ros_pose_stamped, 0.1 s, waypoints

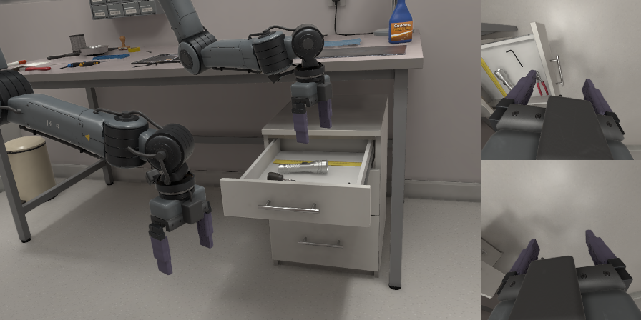R 453 -98 136, 0 0 -100, 0 -100 0, 94. L 477 318 260, 1 7 -100, 1 -100 -7, 94. Base. Camera 1033 -552 572, -64 69 -34, 75 65 -9
right_pose: {position: {x: 0.4533, y: -0.0978, z: 0.1355}, orientation: {x: -1.000, y: 0.000, z: 0.000, w: 0.000}}
right_gripper: {position: 0.0940}
left_pose: {position: {x: 0.4771, y: 0.3177, z: 0.2601}, orientation: {x: -0.999, y: -0.005, z: -0.003, w: 0.036}}
left_gripper: {position: 0.0940}
base: {forward: 0.0000, left: 0.0000, turn_left: 0.000}

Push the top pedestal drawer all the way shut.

right_pose: {position: {x: 0.4527, y: -0.0980, z: 0.1352}, orientation: {x: -1.000, y: 0.000, z: 0.000, w: 0.000}}
left_pose: {position: {x: 0.4600, y: 0.3052, z: 0.2259}, orientation: {x: -0.995, y: -0.018, z: -0.007, w: 0.100}}
left_gripper: {position: 0.0540}
base: {forward: -0.0001, left: 0.0005, turn_left: 0.000}
